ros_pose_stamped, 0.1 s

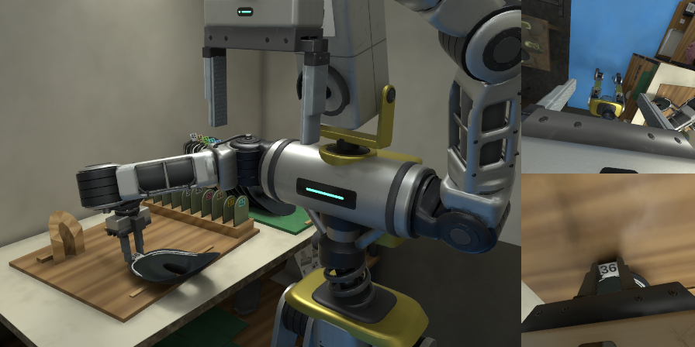R 114 -573 35, -1 9 -100, -99 -11 0, 31. L 395 84 531, 0 0 -100, 0 -100 0, 110. Base. Camera 753 372 628, -74 -59 -31, -63 78 1
right_pose: {position: {x: 0.1140, y: -0.5734, z: 0.0350}, orientation: {x: -0.745, y: 0.665, z: 0.033, w: 0.029}}
right_gripper: {position: 0.0309}
left_pose: {position: {x: 0.3949, y: 0.0842, z: 0.5312}, orientation: {x: 1.000, y: 0.000, z: 0.000, w: 0.001}}
left_gripper: {position: 0.1100}
base: {forward: 0.0000, left: 0.0000, turn_left: 0.000}

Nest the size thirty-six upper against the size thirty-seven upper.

right_pose: {position: {x: 0.1129, y: -0.5700, z: 0.0415}, orientation: {x: -0.745, y: 0.666, z: 0.033, w: 0.029}}
right_gripper: {position: 0.0000}
base: {forward: -0.0001, left: 0.0000, turn_left: 0.000}
